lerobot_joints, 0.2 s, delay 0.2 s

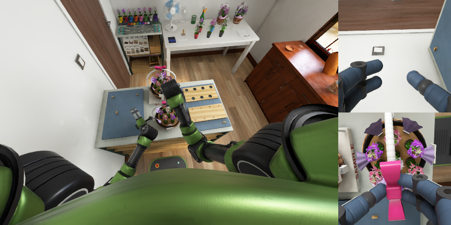R joints -26 9 122 -16 -93 -161, 494 -55 323, 0 0 -100, -100 -1 0, 12, tips 0 -17 144, 12 11 146, -12 14 146. L joints -33 -19 112 -46 -76 64, 484 195 255, 87 49 -3, -9 8 -99, 30, tips 0 24 146, 12 -23 147, -12 -23 147. Torso joints 818. Base. Camera 95 -8 963, 45 -6 -89, -13 -99 0
{"right_j1.pos": -26.0, "right_j2.pos": 8.5, "right_j3.pos": 121.6, "right_j4.pos": -16.3, "right_j5.pos": -92.8, "right_j6.pos": -160.6, "right_grip.pos": 10, "right_thumb_x.pos": 0.0, "right_thumb_y.pos": -16.9, "right_thumb_z.pos": 144.0, "right_index_x.pos": 11.5, "right_index_y.pos": 10.7, "right_index_z.pos": 145.7, "right_middle_x.pos": -11.5, "right_middle_y.pos": 13.9, "right_middle_z.pos": 145.7, "left_j1.pos": -33.4, "left_j2.pos": -19.2, "left_j3.pos": 112.2, "left_j4.pos": -45.7, "left_j5.pos": -76.1, "left_j6.pos": 64.1, "left_grip.pos": 24, "left_thumb_x.pos": 0.0, "left_thumb_y.pos": 23.9, "left_thumb_z.pos": 145.6, "left_index_x.pos": 11.5, "left_index_y.pos": -23.0, "left_index_z.pos": 146.8, "left_middle_x.pos": -11.5, "left_middle_y.pos": -22.7, "left_middle_z.pos": 146.5, "t1.pos": 817.7, "forward.pos": 0.0, "left.pos": 0.0, "turn_left.pos": 0.0}

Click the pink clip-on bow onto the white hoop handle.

{"right_j1.pos": -25.9, "right_j2.pos": 10.5, "right_j3.pos": 123.3, "right_j4.pos": -16.2, "right_j5.pos": -96.1, "right_j6.pos": -161.7, "right_grip.pos": 22, "right_thumb_x.pos": 0.0, "right_thumb_y.pos": -26.7, "right_thumb_z.pos": 144.4, "right_index_x.pos": 11.5, "right_index_y.pos": 25.3, "right_index_z.pos": 146.0, "right_middle_x.pos": -11.5, "right_middle_y.pos": 24.5, "right_middle_z.pos": 145.9, "left_j1.pos": -22.4, "left_j2.pos": -18.9, "left_j3.pos": 111.7, "left_j4.pos": -45.4, "left_j5.pos": -75.7, "left_j6.pos": 64.0, "left_grip.pos": 23, "left_thumb_x.pos": 0.0, "left_thumb_y.pos": 24.0, "left_thumb_z.pos": 145.5, "left_index_x.pos": 11.5, "left_index_y.pos": -23.3, "left_index_z.pos": 147.1, "left_middle_x.pos": -11.5, "left_middle_y.pos": -23.1, "left_middle_z.pos": 146.6, "t1.pos": 817.7, "forward.pos": -0.1, "left.pos": 0.0, "turn_left.pos": 0.0}
